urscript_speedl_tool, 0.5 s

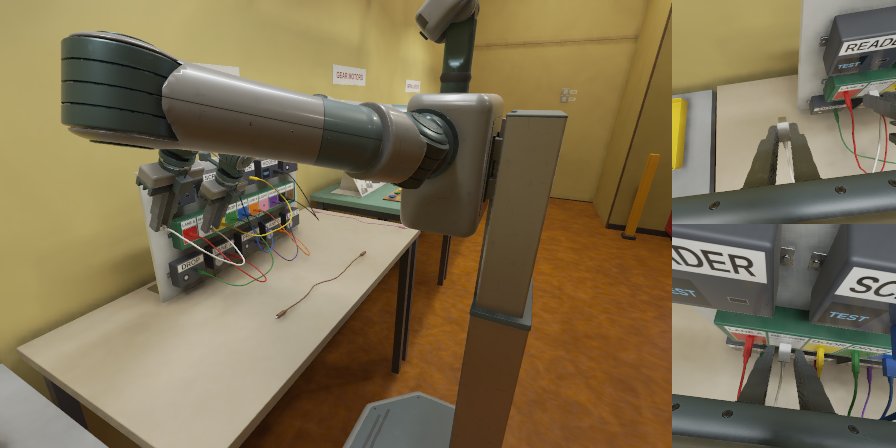R -368 364 954, -44 87 24, 48 0 88, 30. L -410 284 761, -44 87 24, 47 0 88, 17. Base. Camera 564, 0 35 94, 100 -1 0

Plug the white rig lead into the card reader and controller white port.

speedl(in_tool([-0.031, -0.024, -0.160, 0.00, 0.00, 0.00]), a=5) # right
rq_move(196) # right
speedl(in_tool([0.014, -0.011, -0.003, -0.01, 0.00, 0.01]), a=5) # left
rq_move(254) # left
set_base([0.000, 0.000, 0.000])
